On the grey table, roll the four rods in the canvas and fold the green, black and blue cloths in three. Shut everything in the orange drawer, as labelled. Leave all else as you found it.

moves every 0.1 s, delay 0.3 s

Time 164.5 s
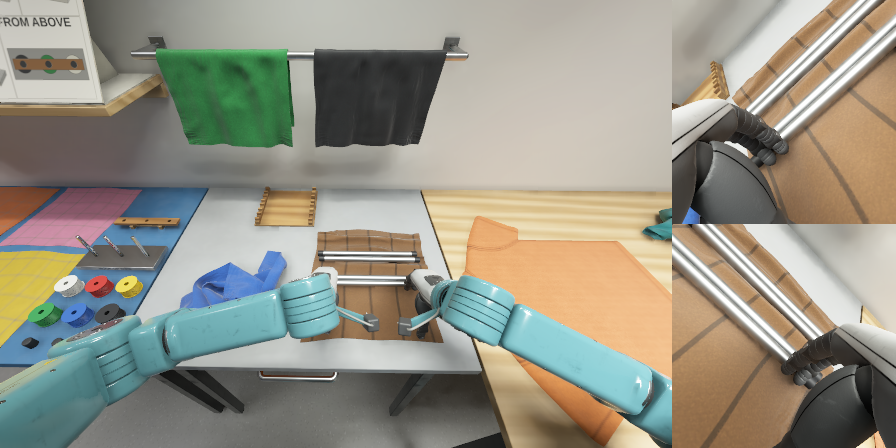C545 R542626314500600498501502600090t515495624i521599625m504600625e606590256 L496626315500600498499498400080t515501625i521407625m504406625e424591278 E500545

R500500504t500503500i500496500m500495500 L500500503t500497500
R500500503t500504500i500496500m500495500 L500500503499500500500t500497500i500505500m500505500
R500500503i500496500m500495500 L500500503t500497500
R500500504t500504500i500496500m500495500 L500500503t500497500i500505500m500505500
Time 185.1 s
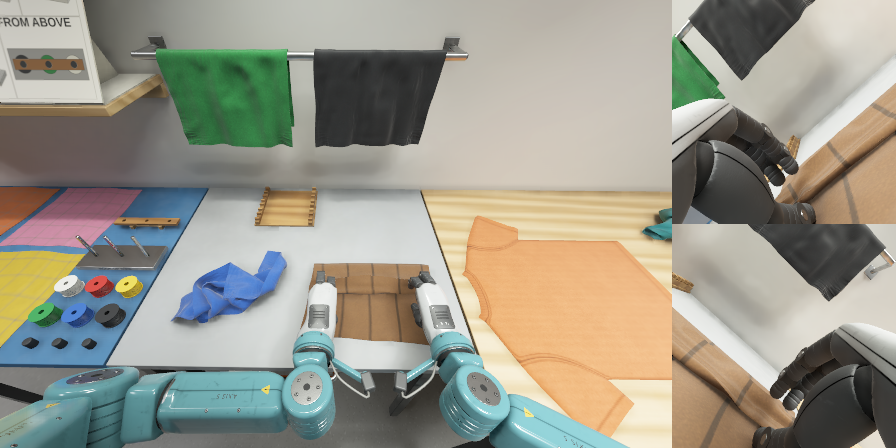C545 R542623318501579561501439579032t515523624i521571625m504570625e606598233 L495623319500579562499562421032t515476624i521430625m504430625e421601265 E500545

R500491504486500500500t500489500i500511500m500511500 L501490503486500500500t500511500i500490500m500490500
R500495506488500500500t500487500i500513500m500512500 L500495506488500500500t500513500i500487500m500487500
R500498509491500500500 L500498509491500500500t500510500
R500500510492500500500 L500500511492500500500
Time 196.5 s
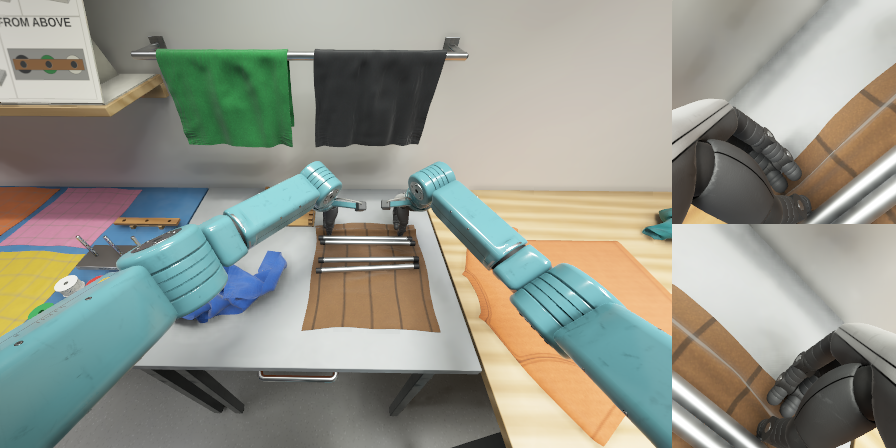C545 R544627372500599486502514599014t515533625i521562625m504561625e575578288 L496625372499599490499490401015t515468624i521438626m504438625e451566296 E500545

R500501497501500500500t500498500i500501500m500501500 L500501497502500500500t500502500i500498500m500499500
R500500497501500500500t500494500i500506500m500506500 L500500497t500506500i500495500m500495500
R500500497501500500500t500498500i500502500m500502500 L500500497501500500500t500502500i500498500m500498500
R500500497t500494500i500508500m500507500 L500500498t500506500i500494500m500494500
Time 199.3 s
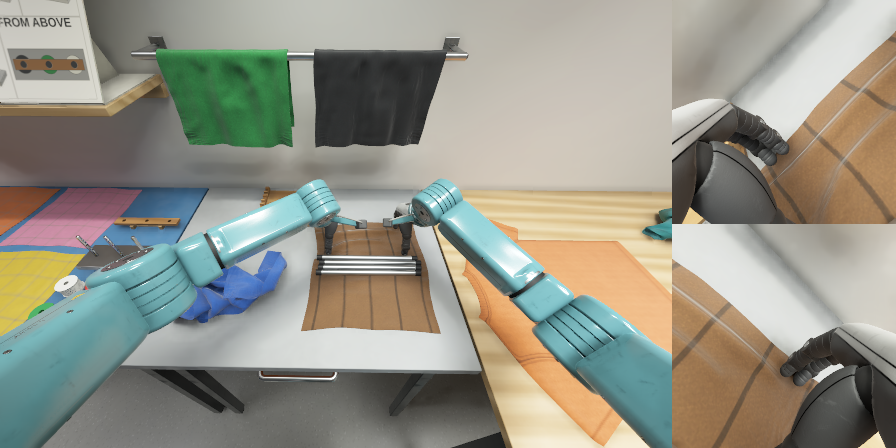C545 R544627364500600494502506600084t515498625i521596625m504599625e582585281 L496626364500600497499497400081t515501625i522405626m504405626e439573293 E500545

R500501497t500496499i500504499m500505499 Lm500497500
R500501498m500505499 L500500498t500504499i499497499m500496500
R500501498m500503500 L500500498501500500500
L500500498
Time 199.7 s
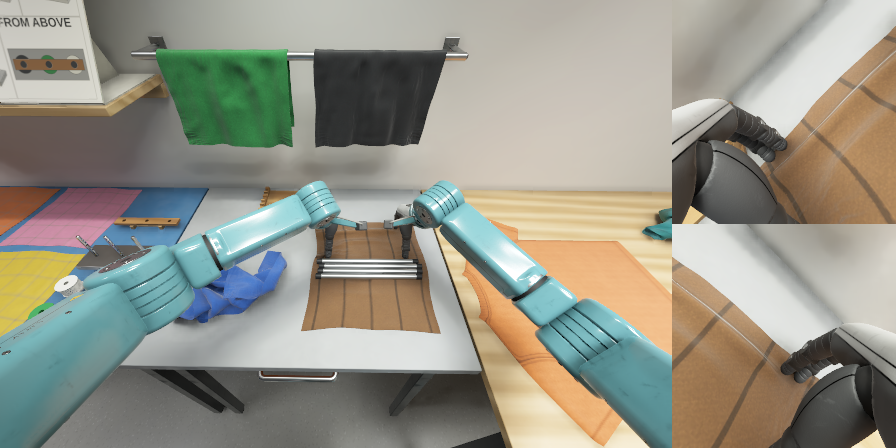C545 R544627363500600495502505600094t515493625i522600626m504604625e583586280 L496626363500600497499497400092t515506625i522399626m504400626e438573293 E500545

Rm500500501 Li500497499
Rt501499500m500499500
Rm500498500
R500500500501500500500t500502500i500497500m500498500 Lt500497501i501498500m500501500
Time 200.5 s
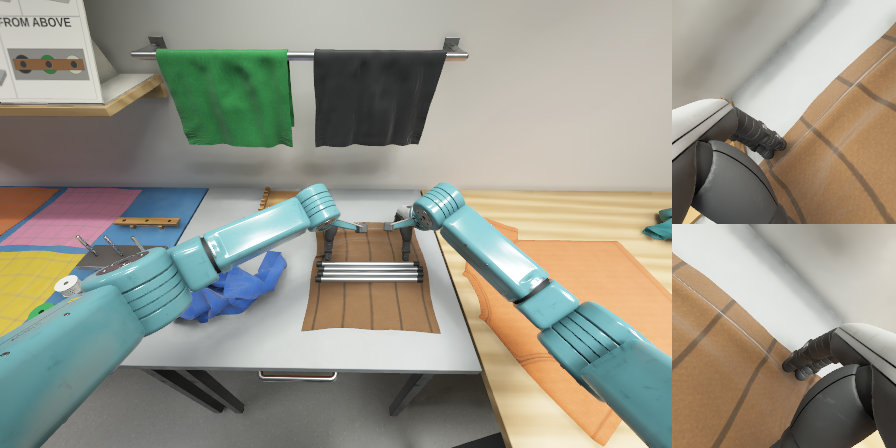C545 R544627362500600496502504600096t515491624i522602625m504606625e584586279 L496626362500600498499498400096t515510624i521399626m504397626e437574293 E500545

R500500497501500500500i500497500m500495500 L500501497501500500500t500500499m500505500
R500501497501500501500t500503500m500499500 L500500497501500500500i500502499m500505500
R500500497t500508501i500494501m500498500 L500499496501500500500t500499499i500502499m500505500
R500499497501500500500t500505500i500495500m500496500 L500500497501500500500t500497500i500504500m500505500
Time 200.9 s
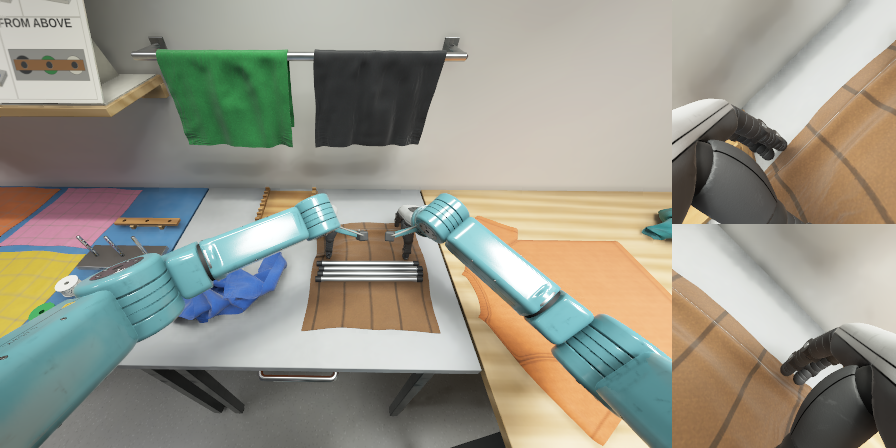C545 R544625361500600508501492600087t515496624i521597625m504600625e588588275 L496624362500600508499508400086t515501626i521401626m504399625e435575292 E500545

R500500497t500504500m500495500 L500501497501500500500t500496500i500505500m500505500
R500500496501500500500t500503500i500497500m500495500 L500500497501500500500t500496500i500505500m500505500
R500500496502500500500t500503500i500497500m500495500 L500500497501500500500i500505500m500505500
R500500497t500505500i500495500m500495500 L500500496501500500500t500497500i500505500m500505500
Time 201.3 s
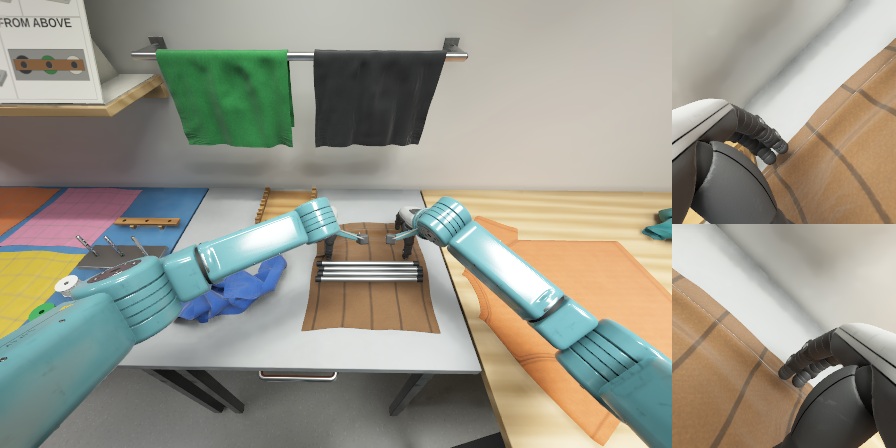C545 R544624360500600510501490600076t515503625i521591626m504596625e589589274 L496624360500600510499510400081t515501625i521405625m504405625e434576291 E500545

R500500497501500500500m500495500 L500500496502500500500t500497500i500505500m500505500
R500500497502500500500t500504500i500495500m500495500 L500500497t500494500i500505500m500505500
R500500497t500504500i500496500m500495500 L500500497501500500500t500497500i500505500m500505500
R500500496501500500500t500504500i500495500m500495500 L500500496502500500500t500495500i500505500m500505500
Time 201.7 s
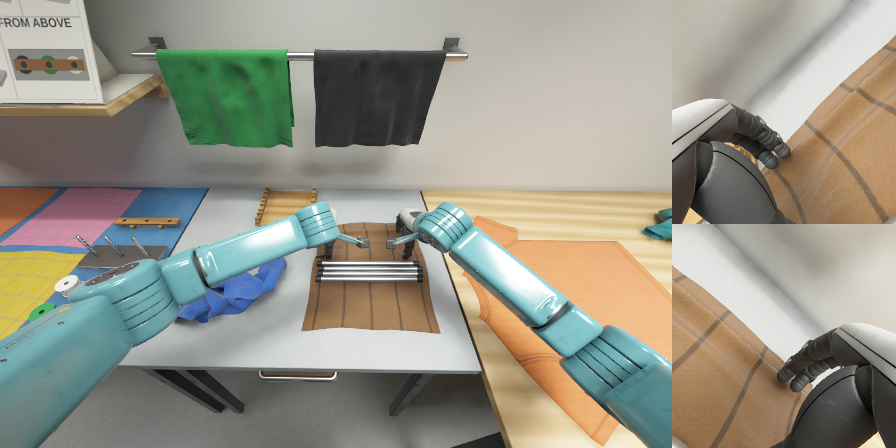C545 R544624359500599512501488599067t515506624i521587625m504589625e590590272 L496624359500599511499511401070t515497625i521412625m504412625e433577291 E500545

R500500496502500500500t500504500i500496500m500495500 L500500496502500500500i500505500m500505500
R500500497t500504500i500495500m500495500 L500500497502500500500t500495500i500505500m500505500
R500500497502500500500t500504500i500496500m500495500 L500500497502500500500i500504500m500505500
R500501496502500500500t500504500m500496500 L500500497t500496500i500503500m500503500
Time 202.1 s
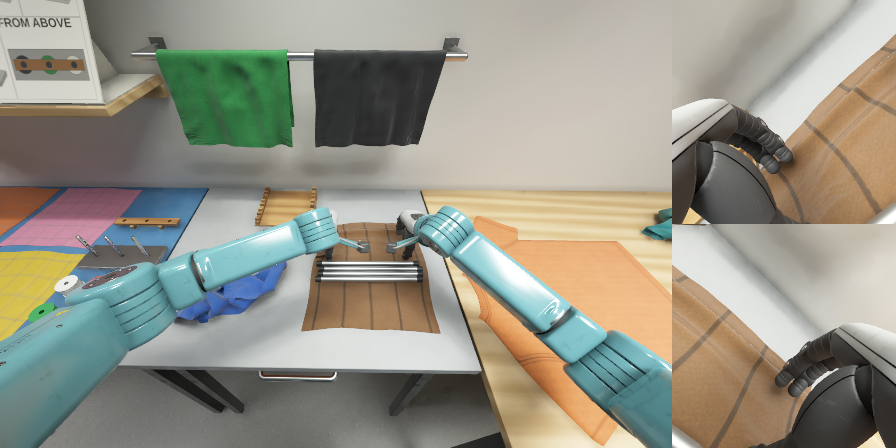C545 R544624357500599514501486599056t515511624i521582625m504583625e591591271 L496624358500599514499514401060t515492625i521418625m504418625e431578290 E500545

R500502498497500500500i500498500m500499500 L500501498497500500500t500496500
R500503501491500500500t500501500i500499500m500499500 L500503501492500500500t500496500e504493505
R500503503489500500500t500501500i500498500m500499500 L500504503489500500500t500498500i500502500m500501500
R500504502488500500500i500501500 L500504502488500500500t500495499i500504499m500502499
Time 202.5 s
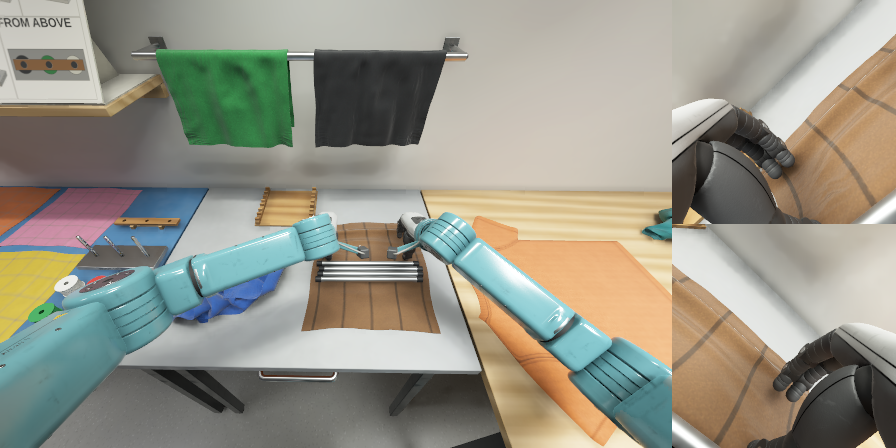C545 R544624356500599517501483599046t515516624i521577625m504577625e592592269 L496624356500599517499517401049t515488625i521423625m504423625e430579289 E500545

R500504502488500500500i500501500 L500504501487500500500t500498500i500499500m499500500
R500504502488499500500t500498500i500503500m500502500 L500504502488500500500t500502500i500496500m500497500
R500503501 L500503502493500500500
R500502499m500503500 Lt500502500
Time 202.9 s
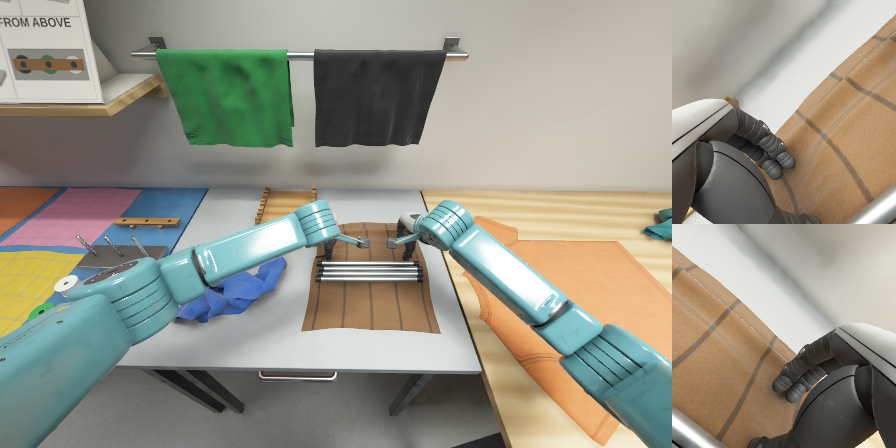C545 R544626356500600502501498600044t515517624i521575625m504576625e589589273 L496626356500600502499502400044t515484625i521425625m504424625e433576291 E500545

R500502498t500497500i500504500m500504500 L500502499t500504500i500494500m500495500
R500502498t500498500 L500502499501500500500t500502500i500496500m500496500
R500502498t500496500i500506500m500505500 L499502498t500505500i500491500m500492500
R500502498t500498500 Lt500502500i500495501m500495501
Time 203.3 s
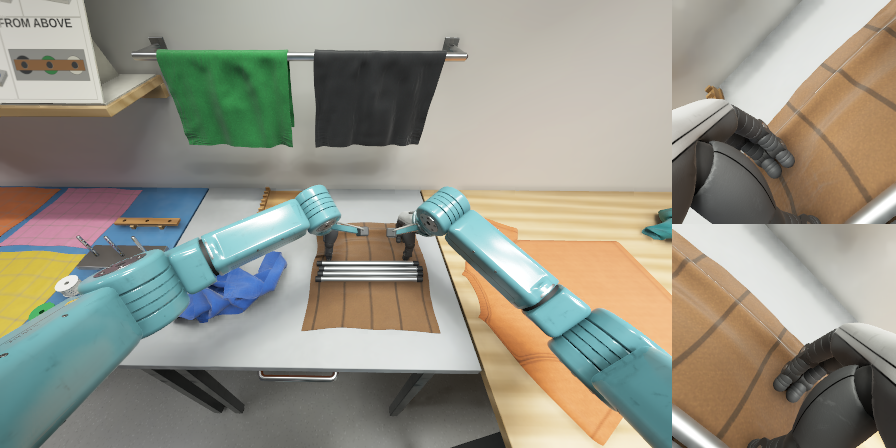C545 R544627356500600492500508600047t515516624i521577625m504578625e587587277 L496627357500600491499491400047t515485624i521423625m504422625e436574293 E500545

R500502498500501500500t500495500i500507500m500506500 L499502499501500501500t500506500i500491500m500491500
R501503498501501500500t500498500 Lt500503500i500495500m500495501
R501503498t500495500i500507500m499507500 Lt500507500i500491499m500491500
R501502498 L499502499t500503500i501494500m500495500
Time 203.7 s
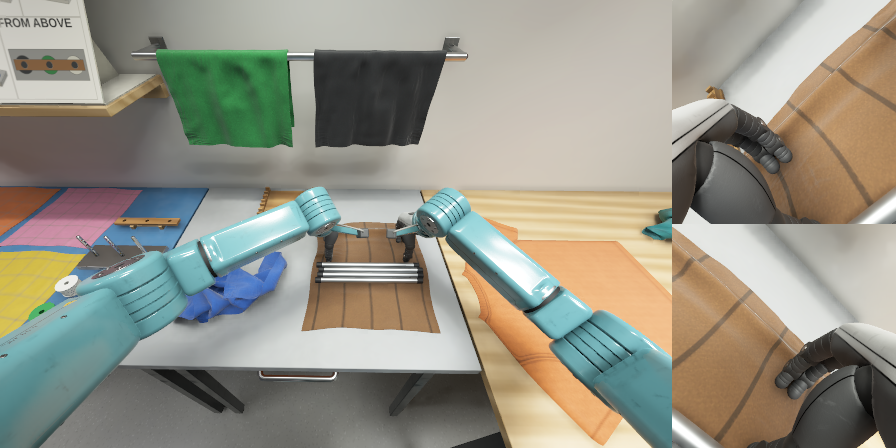C545 R543627355500600492500508600054t515513624i521582625m504582625e587587277 L496627356500600492499492400057t515488624i521416625m504416625e436575292 E500545

Rt500494500i500507500m500507501 L499502498500500500500t500506500i500495500m500491500
R500502498t500496500 Li500501500
Rt500498500
Ri500498500m500502500
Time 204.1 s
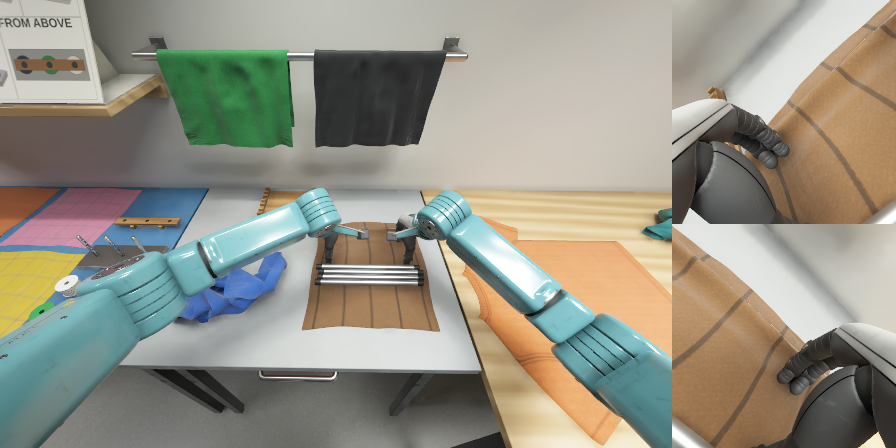C545 R543627354499600493501507600063t515509624i521587625m504588625e588588276 L496627356500600493499493400070t515494625i521408625m504410625e435575292 E500545

R500503500500500500500i500496500 Lm500498500
Ri500496500m500501500
Rm500500501 L500502500m500499501
R500499500 L500499501m500500501
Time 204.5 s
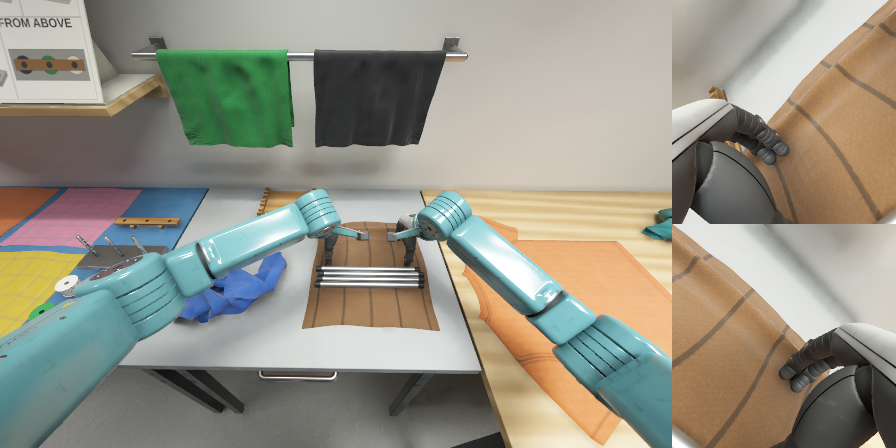C545 R543627354500600493501507600070t515506624i521592625m504590625e588588275 L496627355500600494499494400075t515497625i521408625m504405625e435575292 E500545

R500496501t500501500i500498500m500500501 L500496501t500499500i500503501
R501492501t500507500i500492500m500493500 L500492500t500494500i500509500m500507500
R500490499t500512500i500487500m500488499 L500490498501500500500t500489500i500513500m500511500
R500489496502500500500t500511500i500488500m500488499 L500489495502500500500t500489500i500511500m500511500
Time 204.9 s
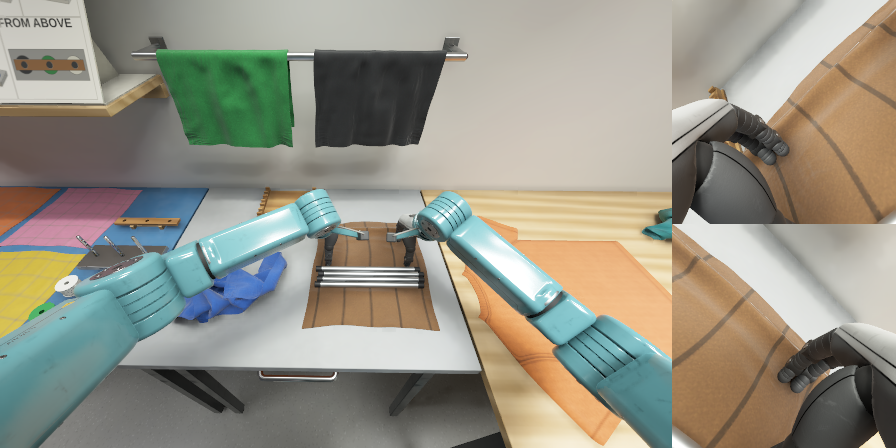C545 R543626354500600493501507600068t515506624i521588625m504590626e588588275 L496626355500600493499493400076t515497625i521408625m504405625e435575292 E500545

R500489493504500500500t500510500i500488500m500488500 L499489492503500500500t500490500i500512500m500512500
R500488491504500499500t500509500i500488500m500488500 L498488490504499500500t500491500i500512500m500512500
R500488491504500499500t500509500i500488500m500488500 L499489489504500500500t500491500i500512500m500513500
R500492494t500510500i500495500m500489500 L499493492502500500500t500491500i500511500m500513500
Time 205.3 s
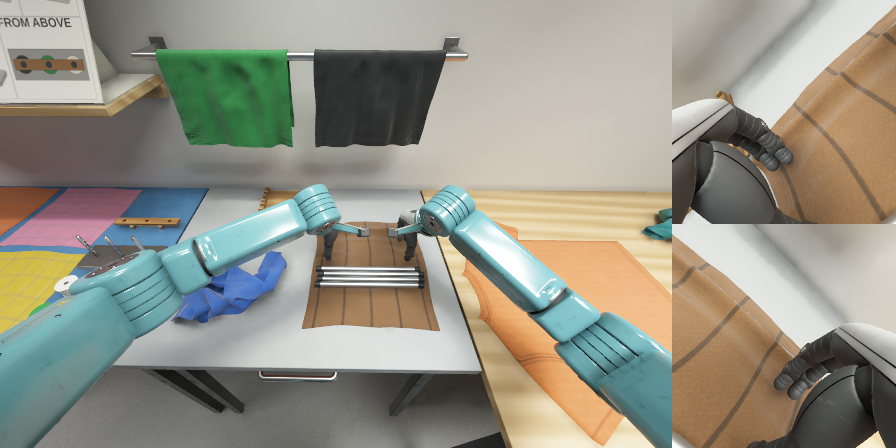C545 R543623353499600494501506600047t515516625i521577625m504580625e589587276 L496622354500600495499495400056t515488625i521420625m504415626e434574292 E500545

Rt500509500i500496500m500495500 Lt500490500i500505500m500513500
Rt500504500m500496500 Lt500490500i500504500m500506500
Rm500499500 Lt500495500m500504500
Rt500501500m500499500 Lt500499499m500502499
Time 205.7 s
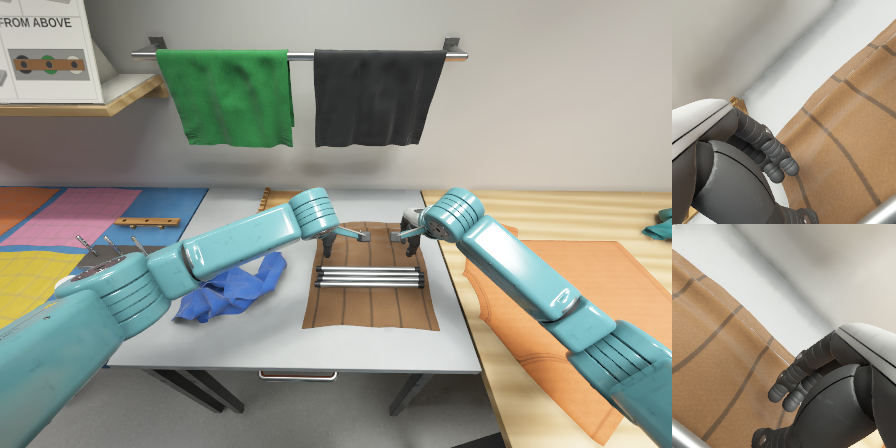C545 R544618350500600500501500600023t515526625i521564625m504565625e592588273 L495618351500600500499500400030t515478625i521435626m504430626e430575292 E500545

Rm500499500 Lt500498500 B493500500
Rt500502500 Lt500498500 B479500500
B464501501
B454501501
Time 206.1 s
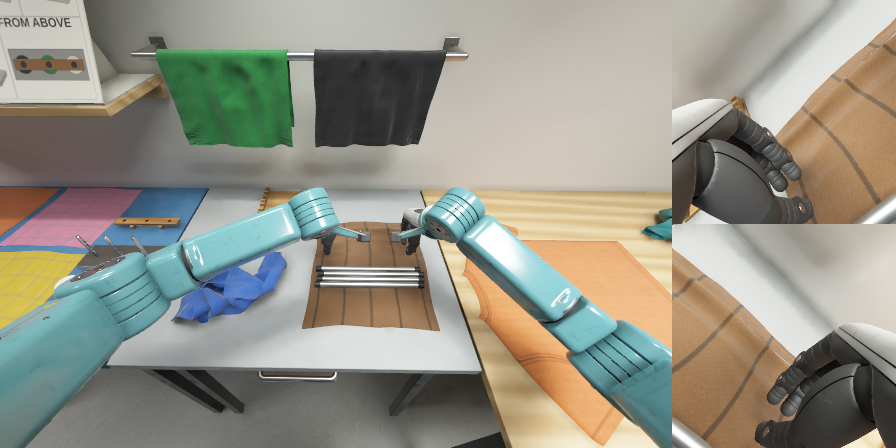C545 R544618350500600500501500600016t515531625i521562625m504562625e592588273 L495618350500600500499500400017t515470625i521438626m504438626e430575292 E500545

B451501501
B457501501
B469501500
B486500500
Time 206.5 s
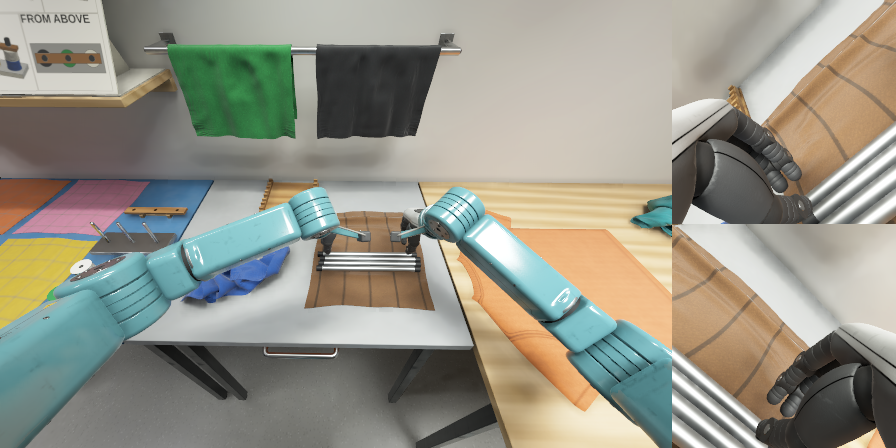C545 R544618350500600500501500600014t515532625i521562625m504561625e592588273 L495618351500600500499500400014t515468625i521439626m504439625e430575292 E500545

hold
L501501502500500500500
L500500500
Le498497501
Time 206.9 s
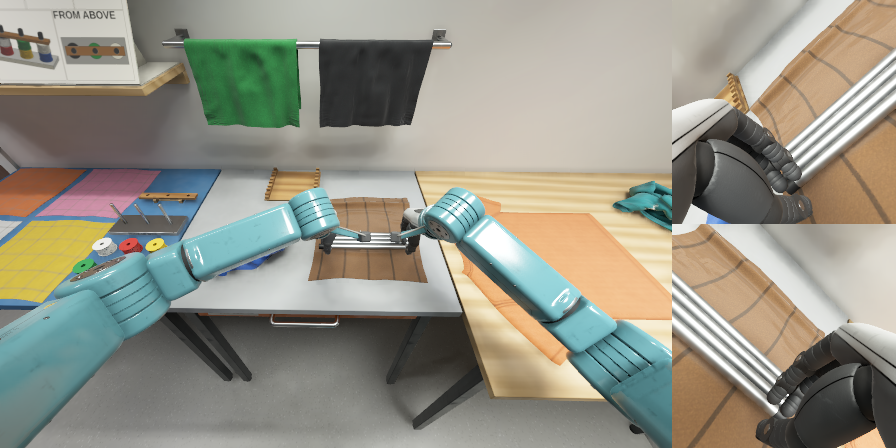C545 R544618350500600500501500600014t515532625i521562625m504561625e592588274 L496618351500600500499500400014t515468625i521439626m504439625e430575292 E500545

hold
hold
hold
hold
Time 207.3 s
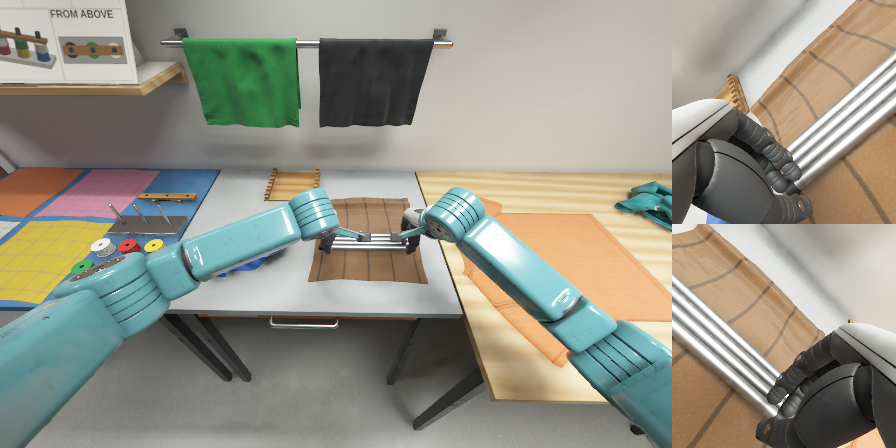C545 R544618350500600500501500600014t515532625i521562625m504561625e592588274 L496618350500600500499500400014t515468625i521439626m504439625e430574292 E500545

R500501498 L500501499
R500502497 L500502497
R500502496501500500500 L500502496
R500502496 L500502496501500500500
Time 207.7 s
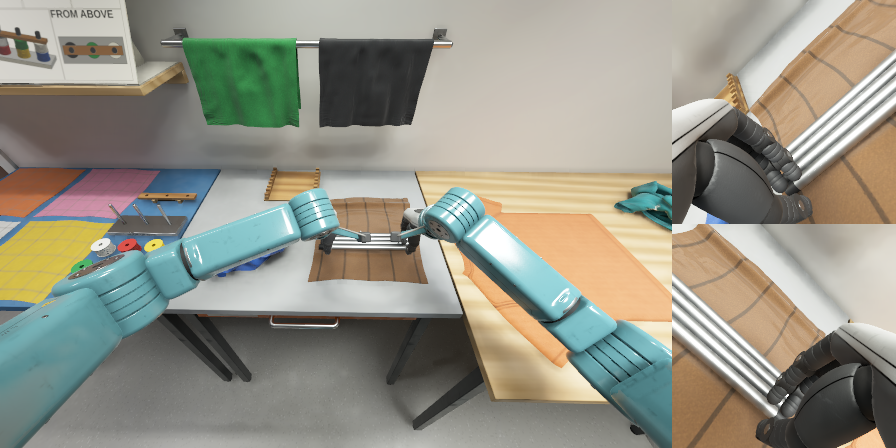C545 R544618350500600500501500600014t515532625i521562625m504561625e591588273 L496618350500600500499500400014t515468625i521439626m504439625e430574292 E500545

R500502496 L500502496
R500502497 L500502497
R500502497 L500502497
R500502496501500500500 L500502497
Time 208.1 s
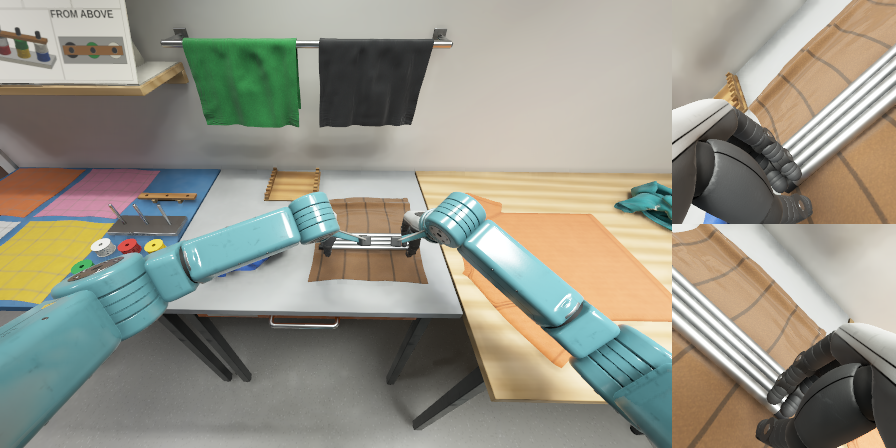C545 R544619348500600501501499600014t515532625i521562625m504561625e592589272 L496619349500600501499501400014t515468625i521439626m504439625e429575291 E500545

R500502496 L500502496
R500502496 L501502496501501500500
R501502496 L501503497
R501502496 L500503497
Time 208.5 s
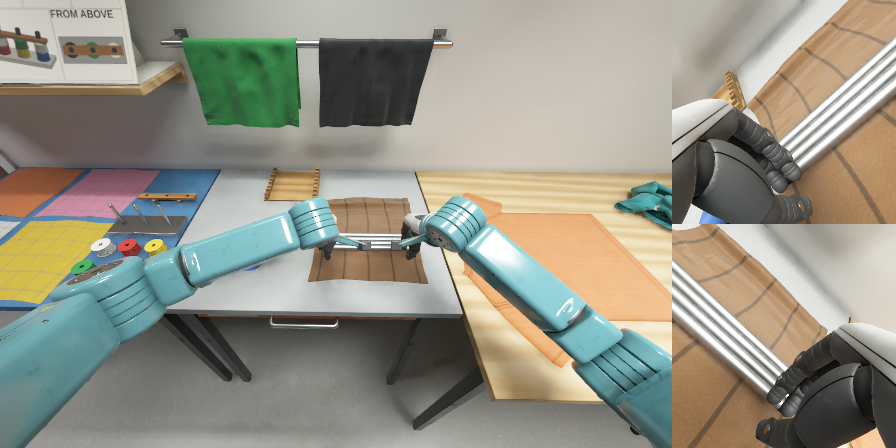C545 R544620347500600501501499600014t515532625i521562625m504561625e593589271 L496620347500600501499501400014t515468625i521439626m504439625e429576291 E500545

R500504498 L500504497
R500506499 L500505498
R500507499 L500506500
R500506500 L500506500
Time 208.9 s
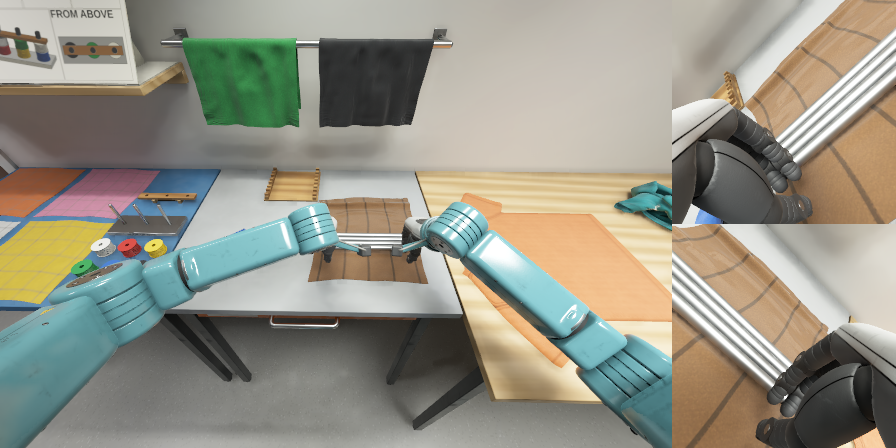C545 R544620345500600502501498600014t515532625i521562625m504561625e594590269 L496621346500600502498502400014t515468625i521439626m504439625e428577290 E500545

R500506500 L500507500
R500506500501500500500 L500507500
R500507500 L501507500
R500507500 L501506499
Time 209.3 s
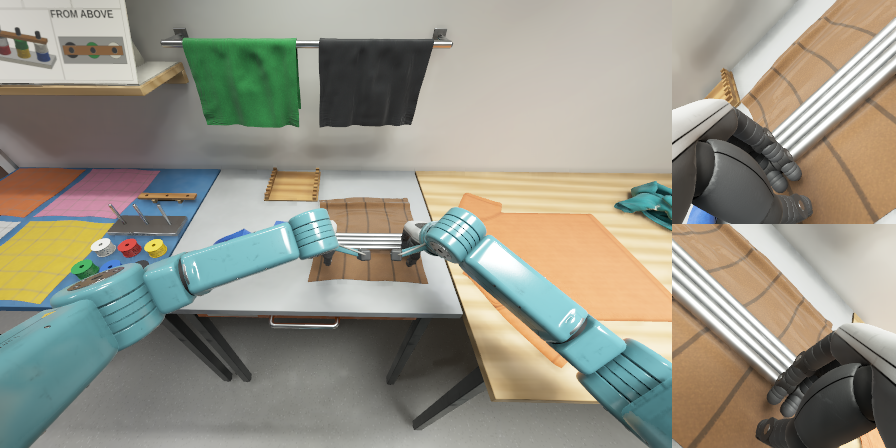C545 R544623345500600501501499600014t515532625i521562625m504561625e594591268 L496623346500600502498502400014t515468625i521439626m504439625e428578289 E500545

R500507500 L500506499
R500506500 L499506500
R500504499 L499504500
L500502500
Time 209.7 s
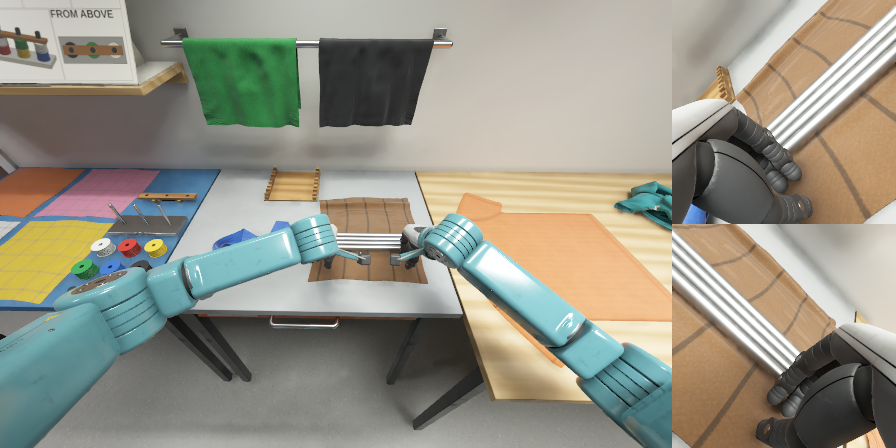C545 R544626345500600502501498600014t515532625i521562625m504561625e593592267 L496626345500600502498502400014t515468625i521439626m504439625e428579289 E500545

R500502500t500499500
hold
hold
R500502499t501498500 L499502499
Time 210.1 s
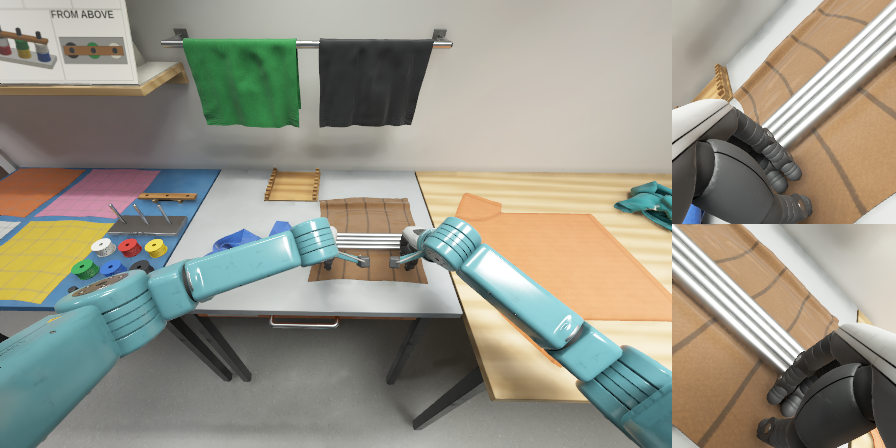C545 R544627345500600502501498600013t515533624i521562625m504561625e593592267 L496627346500600502498502400014t515468624i521439626m504439625e428580289 E500545

R500502497 L499502497
R500502494 L499502495
R500501493 L500502493
R501501492t500497501 L500502491t499502500
R500501492 L500502491t499503500
R500501491t500497501 L500502491
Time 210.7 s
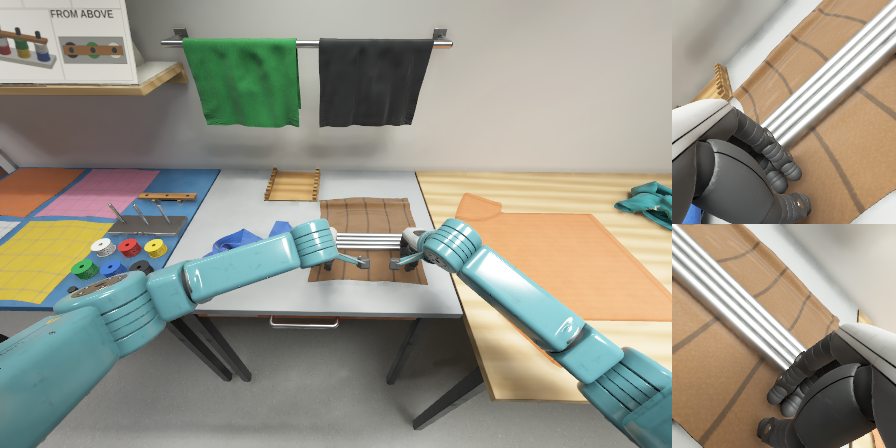C545 R544627344500600503501497600013t515534624i521562625m504561625e594593266 L496627344500600502498502400013t515466624i521439626m504439625e428580288 E500545

R500501491t500497501 L499502490t500503501
R500502491t500497501 L499502490t500503501e496500499
R500502491 L500502490
R500502490 L500502490
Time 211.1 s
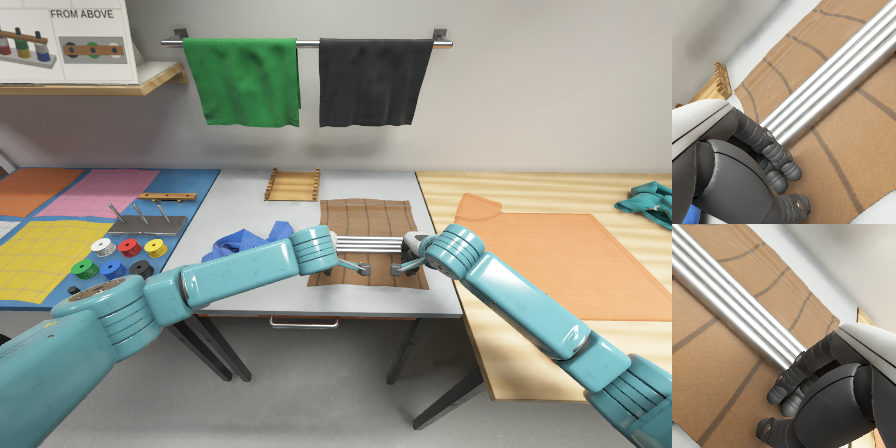C545 R544627340500600503501497600014t515533624i521562625m504561625e595593264 L496627341500600502498502400013t515467624i521439626m504439625e427581287 E500545

R500502490 L500502490
R500502491t500496501 L499502490t500504501
R500502491 L499502490
R500502491 L500502490
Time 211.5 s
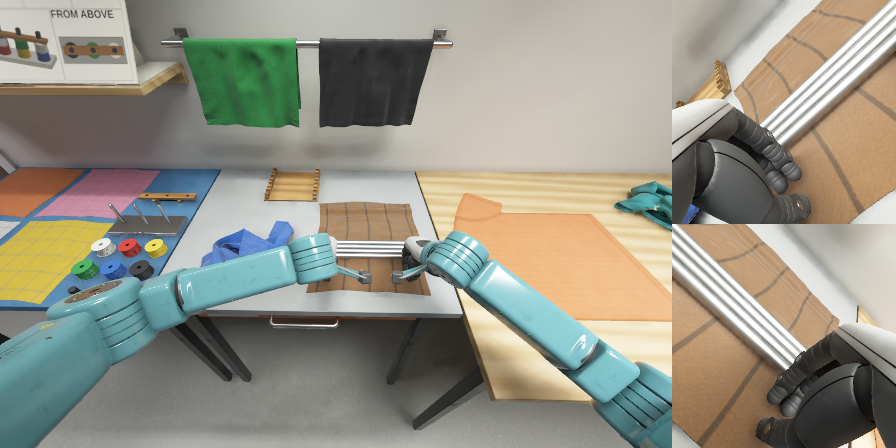C545 R544627337500600503501497600013t515533624i521562625m504561625e596594262 L496627337500600502498502400013t515467624i521439626m504439625e425581287 E500545

R501502490 L500502490t501504501
R501502490 L499502490
R500502491 L499502490
R500502491 L500502491
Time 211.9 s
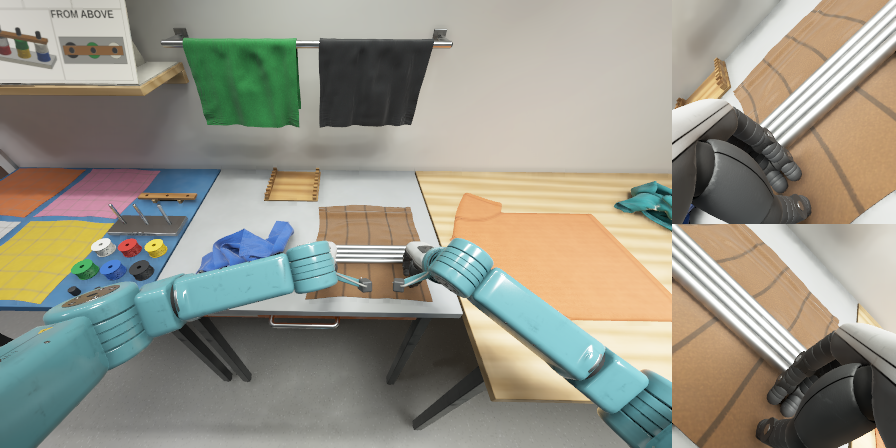C545 R543627333500600503501497600014t515532624i521562625m504561625e598595260 L496627333500600502498502400014t515467624i521439626m504439625e425583286 E500545

R500502490t499496501 L500502490
R500502490 L500502490
R500502491t499497500e505499497 L499502490
R500502491 L500502490t499503500
